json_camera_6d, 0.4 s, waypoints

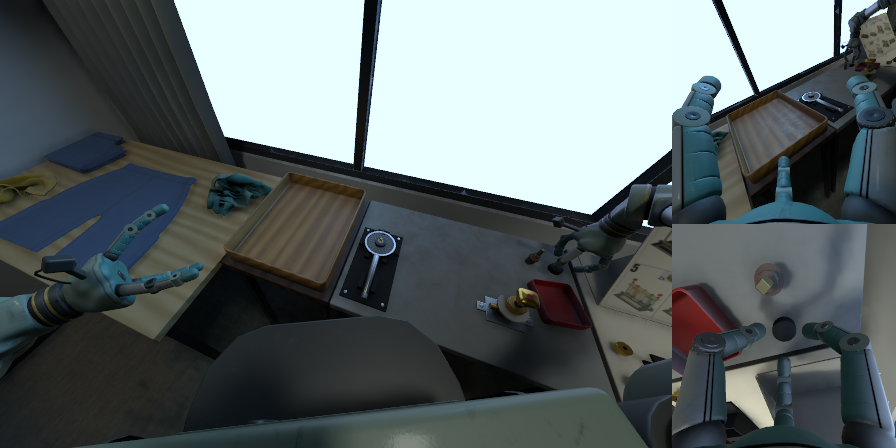R 673 112 658, 0 66 75, 93 -28 25, 48, tips 0 -32 146, 28 16 147, -28 16 146. L -282 50 411, 78 -41 46, 61 38 -70, 142, tips 0 82 147, 71 -41 147, -71 -41 147. Base. Camera 615, 0 -66 -75
{"right": {"position": [0.673, 0.112, 0.658], "rotation": [-0.377, -0.695, 0.612, 0.926, -0.281, 0.251], "gripper": 0.048, "thumb": [0.000, -0.032, 0.146], "index": [0.028, 0.016, 0.147], "middle": [-0.028, 0.016, 0.146]}, "left": {"position": [-0.282, 0.050, 0.411], "rotation": [-0.117, -0.829, -0.547, 0.608, 0.375, -0.699], "gripper": 0.142, "thumb": [0.000, 0.082, 0.147], "index": [0.071, -0.041, 0.147], "middle": [-0.071, -0.041, 0.147]}, "base": [0.000, 0.000, 0.000]}

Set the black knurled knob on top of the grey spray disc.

{"right": {"position": [0.673, 0.130, 0.679], "rotation": [-0.377, -0.695, 0.612, 0.926, -0.281, 0.251], "gripper": 0.048, "thumb": [0.000, -0.032, 0.147], "index": [0.028, 0.016, 0.146], "middle": [-0.028, 0.016, 0.147]}, "left": {"position": [-0.282, 0.050, 0.412], "rotation": [-0.118, -0.828, -0.547, 0.608, 0.375, -0.699], "gripper": 0.142, "thumb": [0.000, 0.082, 0.147], "index": [0.071, -0.041, 0.147], "middle": [-0.071, -0.041, 0.147]}, "base": [0.000, 0.000, 0.000]}
